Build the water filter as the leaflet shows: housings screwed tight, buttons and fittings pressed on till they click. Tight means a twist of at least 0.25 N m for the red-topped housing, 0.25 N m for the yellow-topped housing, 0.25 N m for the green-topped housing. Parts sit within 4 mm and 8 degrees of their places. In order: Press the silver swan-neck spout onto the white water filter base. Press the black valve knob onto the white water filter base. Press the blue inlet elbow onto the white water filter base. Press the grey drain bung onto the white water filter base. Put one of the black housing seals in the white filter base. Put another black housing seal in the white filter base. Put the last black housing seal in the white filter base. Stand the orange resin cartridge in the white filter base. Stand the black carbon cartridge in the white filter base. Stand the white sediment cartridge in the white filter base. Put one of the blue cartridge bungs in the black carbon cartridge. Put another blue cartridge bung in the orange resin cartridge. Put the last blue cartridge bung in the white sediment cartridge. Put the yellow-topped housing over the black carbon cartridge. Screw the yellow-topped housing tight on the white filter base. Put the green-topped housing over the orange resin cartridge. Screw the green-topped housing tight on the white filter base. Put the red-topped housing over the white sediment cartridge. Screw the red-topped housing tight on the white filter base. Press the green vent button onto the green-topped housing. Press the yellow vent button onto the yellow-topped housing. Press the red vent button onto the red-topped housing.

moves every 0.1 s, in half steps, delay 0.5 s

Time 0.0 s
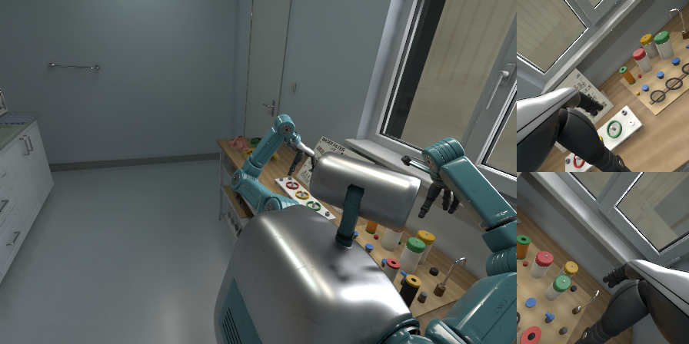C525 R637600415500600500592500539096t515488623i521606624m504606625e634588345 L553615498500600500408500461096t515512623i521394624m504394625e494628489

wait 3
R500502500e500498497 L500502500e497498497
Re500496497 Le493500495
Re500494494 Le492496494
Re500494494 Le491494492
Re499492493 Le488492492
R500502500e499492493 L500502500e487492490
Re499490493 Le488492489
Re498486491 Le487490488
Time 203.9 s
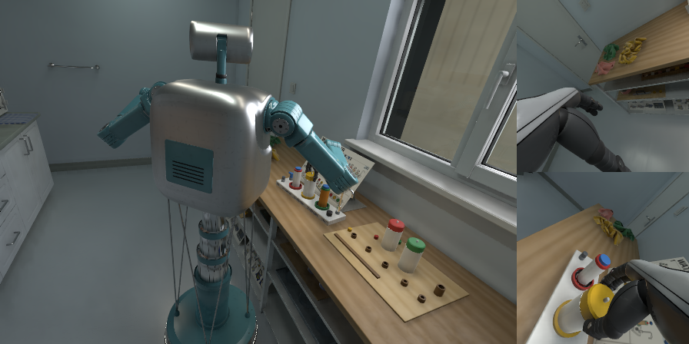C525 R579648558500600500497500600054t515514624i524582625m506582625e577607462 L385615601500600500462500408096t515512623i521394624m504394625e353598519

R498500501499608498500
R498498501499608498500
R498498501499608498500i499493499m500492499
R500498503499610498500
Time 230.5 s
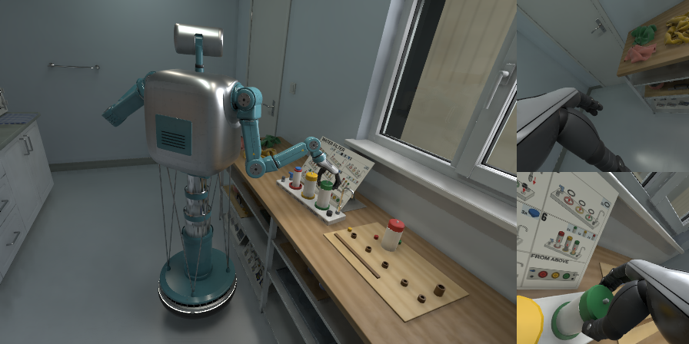C525 R593647534500600500587500451052t515512624i524579625m507579625e506627539 L352615674500600500462500407096t515512623i521394624m504394625e320598592

R502498499500608500500e583424584
R502498499500608500500e590402586
R500498500498600501500t504523497e589396561
R500498503498562501500
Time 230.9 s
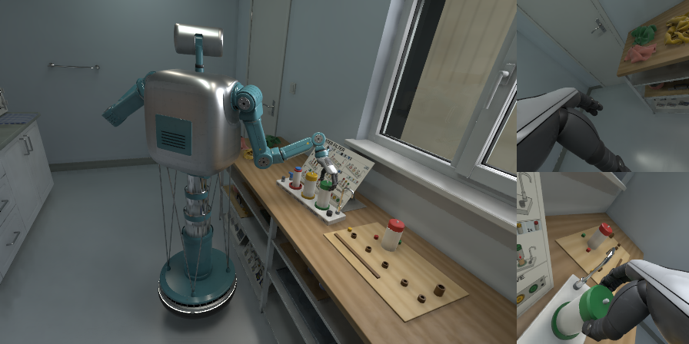C525 R593647534500600500526500404052t515512624i524579625m507579625e519621558 L352615674500600500462500407096t515512623i521394624m504394625e320598592

R501498502500522500500e522472507
hold
hold
R503498500500498500500t502517498i499492499m499491498
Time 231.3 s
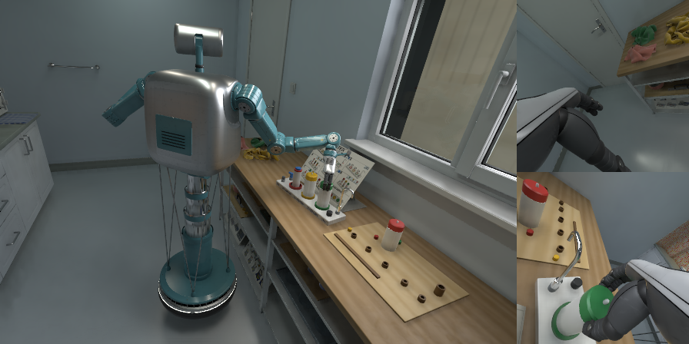C525 R593647534500600500450500414052t514511624i524578625m507579625e537603573 L352615674500600500462500407096t515512623i521394624m504394625e320598592

R502498499500496500500t500506500i500497500m500497500e501494507
R500498500500494500500t500499500i500501500m500501500
R501498502500488500500t500499500i500501500
R503500500500454500500t500498500i500502500m500502500
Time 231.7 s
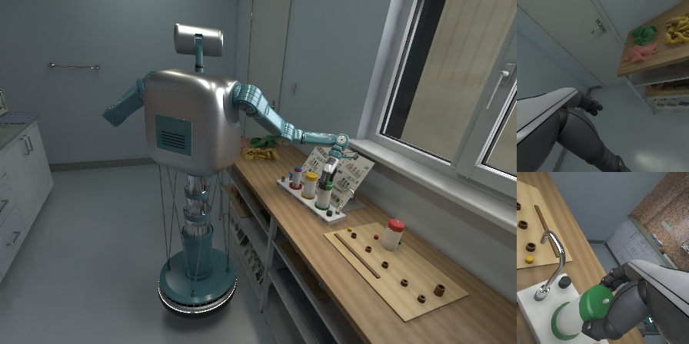C525 R593647534500600500435500424052t516512624i524579625m507579625e539599574 L352615674500600500462500407096t515512623i521394624m504394625e320598592

R503500500500416500500t500498500i500502500m500502500
R500500503500398500500t500495500i500506500m500506500
R500500503500396500500t499496500i500506500m500506500
R500500500500396500500t499498500m500504500
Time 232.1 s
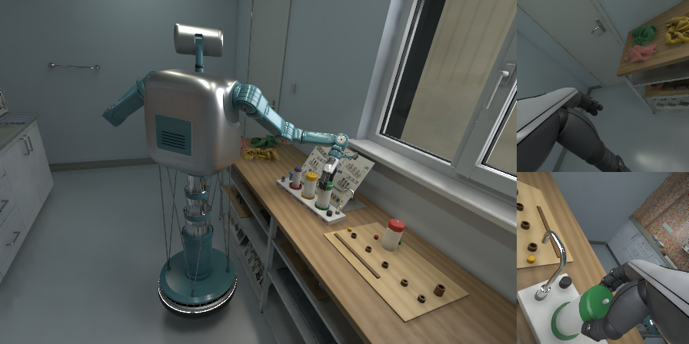C525 R593647534500600500437500422056t516510624i524580625m506581626e538599576 L352615674500600500462500407096t515512623i521394624m504394625e320598592

R500500500500396500500
R500500500500396500500e434562433
R500500500500396500500e442572384
R500502500500394500500e456560366
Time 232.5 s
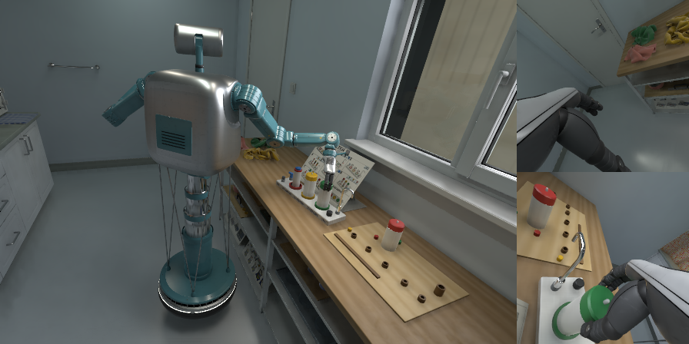C525 R593647534500600501493500400063t516507624i524585625m506585626e522609578 L352615674500600500462500407096t515512623i521394624m504394625e320598592

R498502501501394502500
R498502501501394502500
R499502498503396500500
R500502497504396502500
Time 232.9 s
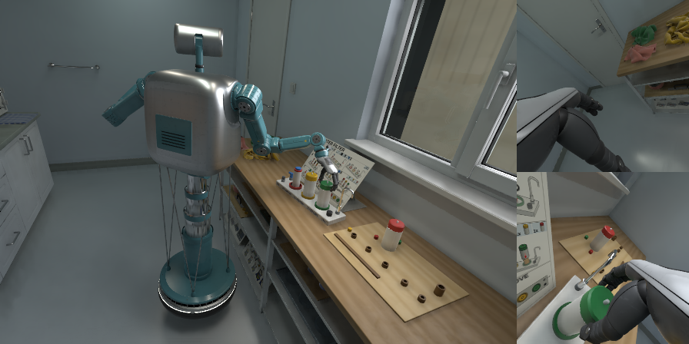C525 R593647534500600500564500423067t515506624i524588625m506588626e508622564 L352615674500600500462500407096t515512623i521394624m504394625e320598592

R500502497503394503500
R500500497501394502500
R500500497503396500500
R500500497503396503500e565460431
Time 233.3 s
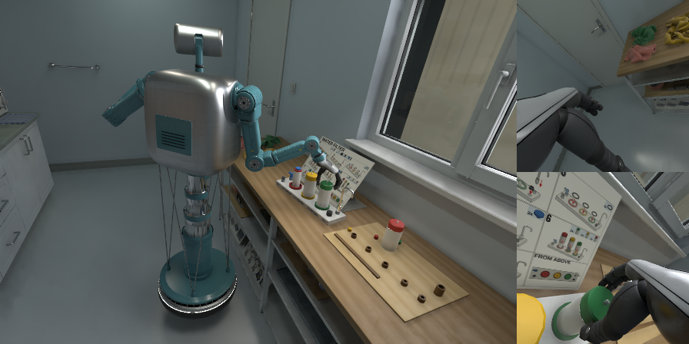C525 R593647535500600499600500491067t515506624i524588625m506588626e504628540 L352615674500600500462500407096t515512623i521394624m504394625e320598592

R500500497503396503500
R503500497501396502500
R500500497501396502500e582430445
R500498497501394502500e585410440
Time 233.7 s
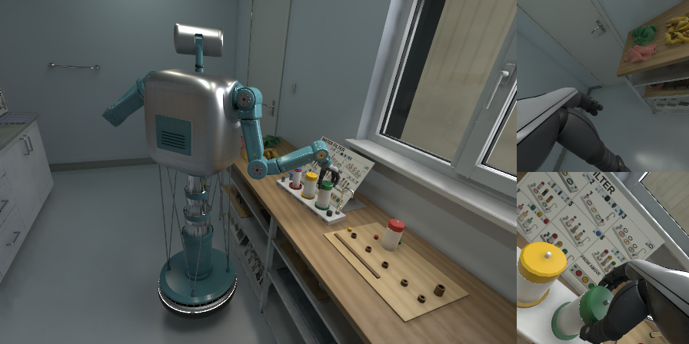C525 R593647534500600499577500564067t515506624i524588625m506588626e512623518 L352615674500600500462500407096t515512623i521394624m504394625e320598592

R500500497501396502500e589398453
R500500500501396502500e591396483
R500500500502396499500e584404509
R500498500502396499500e576416530
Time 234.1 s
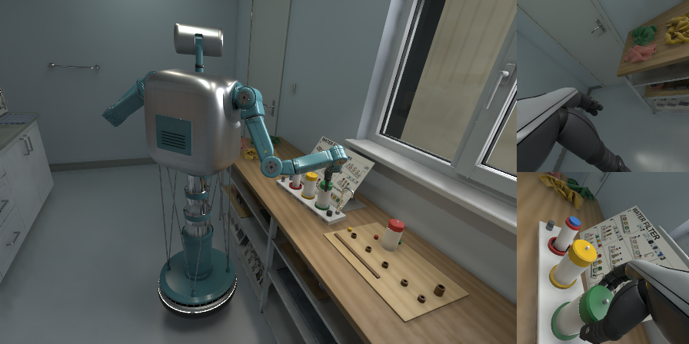C525 R593647534500600500511500599067t515506624i524588625m506588626e528612506 L352615674500600500462500407096t515512623i521394624m504394625e320598592

R500498500501396502500e563428546
R502498499501396502500e550440549
R502498499502396499500e538454541
R499500498500396500500e522466529
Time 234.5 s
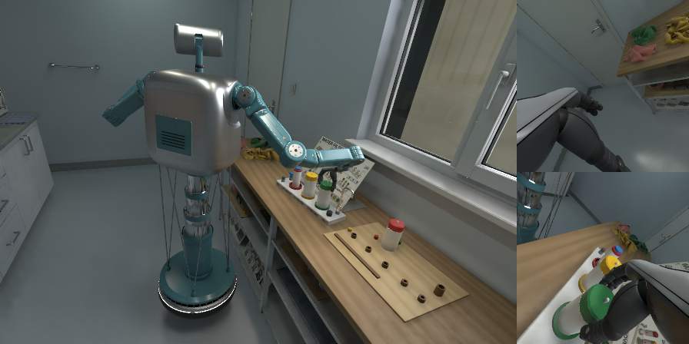C525 R593647534499600500437500578067t515506624i524588625m506588626e547590501 L352615674500600500462500407096t515512623i521394624m504394625e320598592

R499500498500402500500e520468520
R500502500500438500500
hold
hold
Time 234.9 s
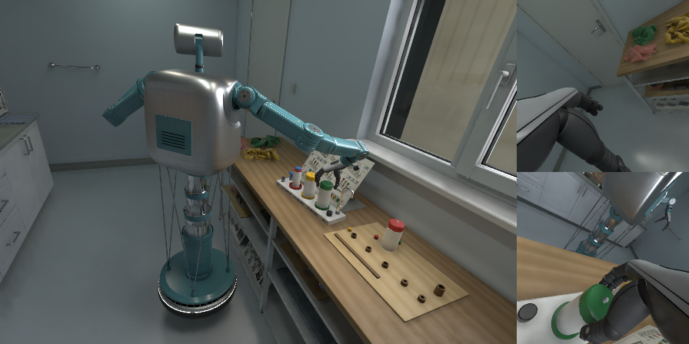C525 R593647534500600500401500512067t515506624i524588625m506588626e558577511 L352615674500600500462500407096t515512623i521394624m504394625e320598592

hold
Rt500505500i500495500m500495500
R500500500500504500500
R500500500500506500500t500505500i500495500m500495500
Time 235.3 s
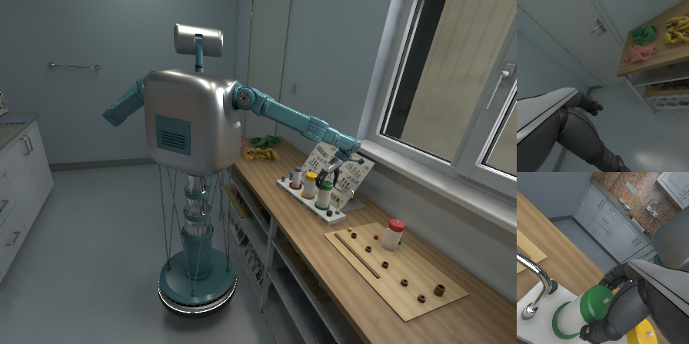C525 R593647534500600500410500457067t515506624i524588625m506588626e561573513 L352615674500600500462500407096t515512623i521394624m504394625e320598592

R499500498500506500500t500504500i500495500m500495500
R500500500500504500500t500504500m500500499
R500500500500512500500t500505500m500497499
R500500500500550500500t501519498i499492499m500490498
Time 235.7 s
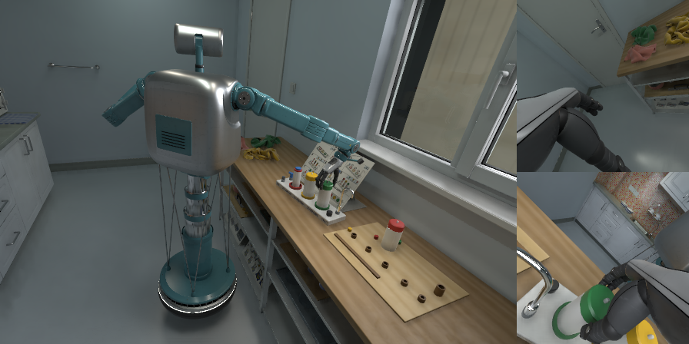C525 R593647534500600500409500458060t515509624i524584625m506584626e561573513 L352615674500600500462500407096t515512623i521394624m504394625e320598592

R500500500500588500500t503531494i498485498m500484497e494500484
R500502500500608500500t503531493i498484498m500484496
R499502498500612500500t502529494
R497502500500612500500t502524495i498487498m500487497
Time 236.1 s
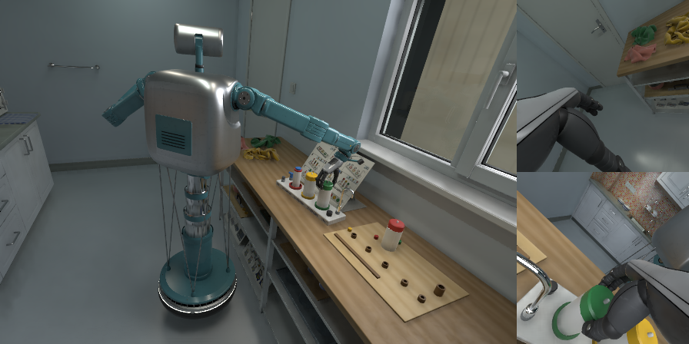C525 R593647534500600500407500463055t515512624i524581625m506583625e560573513 L352615674500600500462500407096t515512623i521394624m504394625e320598592

R497502500500612500500t501520497i498489499m500489498
R499502498500612500500t501516498i499492499m500491499
R499502498500612500500t501513498i499494499m500493499e413544420
R499502498500612500500t502511499i499494500m500494500e402554431
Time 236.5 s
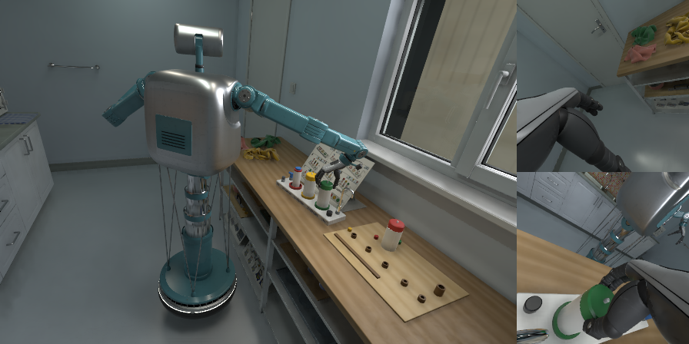C525 R593647534500600500406500535052t515514624i525580625m506581625e557574506 L352615674500600500462500407096t515512623i521394624m504394625e320598592

R499502498500612500500t502510499i499495500e396560447
R499502498499612498500i499494500m500493499e400554460
R497502500499610498500t502511499i498493499e402558478
R497502500499608498500i498492499m500491498e410570503
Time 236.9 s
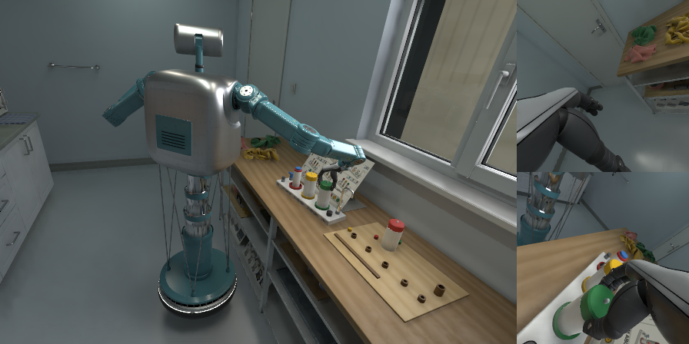C525 R593647534499600500462500593053t515513624i525580625m506581625e543580489 L352615674500600500462500407096t515512623i521394624m504394625e320598592

R498502501500608500500t501512499i498491499e423572521
R498502501499610498500i499491499
R498502501497612500500
R498502501497612500500t500513498e475582585
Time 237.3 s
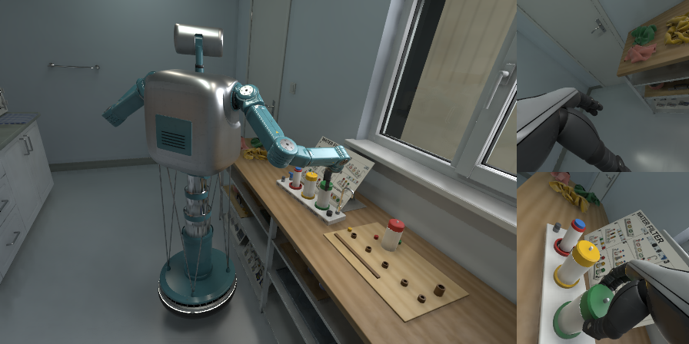C525 R593647534499600500542501591053t515514624i525581626m506582626e522592480 L352615674500600500462500407096t515512623i521394624m504394625e320598592

R498502501497612500500
R500500503497614500500
R500500503498614501500
R500500503498612501500e545532611
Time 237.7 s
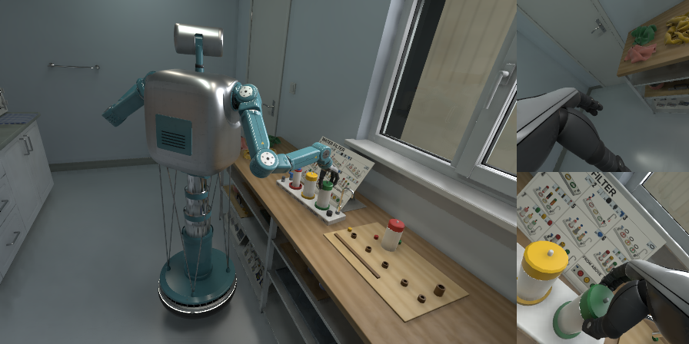C525 R593647534499600501595501532053t516513624i525581625m506582625e509607487 L352615674500600500462500407096t515512623i521394624m504394625e320598592

R500500503498612501500
R501498502497612500500e553508629
R501496502497612500500e547494660
R501496502498612501500e549472677
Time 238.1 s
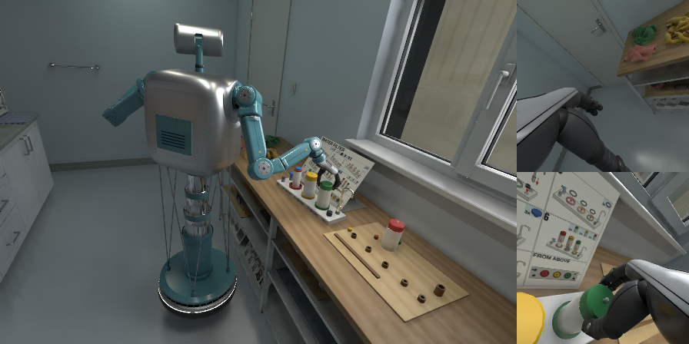C525 R593647534500600501587501451053t516513624i525580625m506581625e511621510 L352615674500600500462500407096t515512623i521394624m504394625e320598592

R501498502498612501500e560444662
R501498502498610501500e572420628
R501496502499604498500t500514499i499494500m500494500e580410587
R503496503499568498500
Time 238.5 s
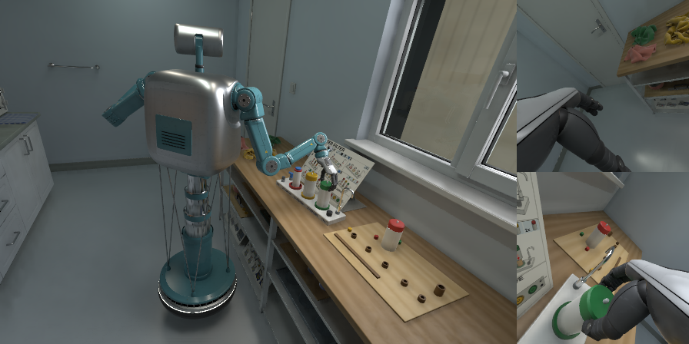C525 R593647534500600501522500402053t516512624i524580625m506580625e521623538 L353615674500600500462500407096t515512623i521394624m504394625e320598592

R503498503500526500500
R501498502500504500500
Rt500511499m500492498
Rt500509499i499494499m500494498e499498508
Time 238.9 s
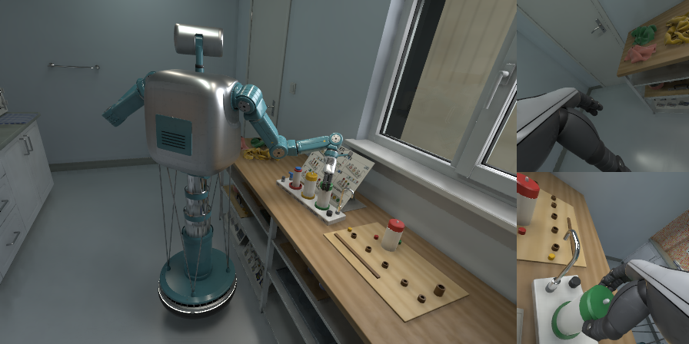C525 R593647534500600501444500417053t515512624i524580625m506581625e536608565 L353615674500600500462500407096t515512623i521394624m504394625e320598592

Rt500503500i499498500m500498500
R501498502502496499500t500499500i500501500m500501500e498496510
R501498502502494499500i500501500m500501500e497496508
R501498502500488500500t500498500i500502500m500502500
